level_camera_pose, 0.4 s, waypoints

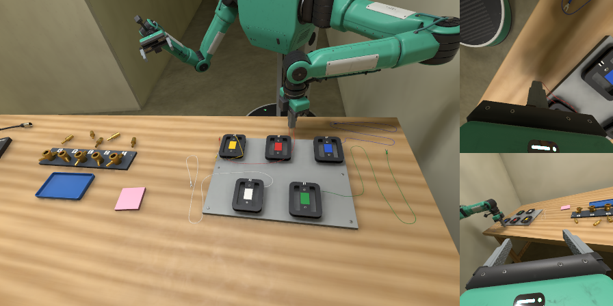R -362 401 980, 36 16 -92, -93 14 -34, 110. L 143 549 611, 0 100 -1, 29 -1 -96, 0. Camera 586, -10 74 67, 99 13 0
R410600495536516408407514466110 L536637403500600499529499404000

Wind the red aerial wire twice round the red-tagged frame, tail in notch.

R409600495536516408407514466110 L527637404500600500556500417001
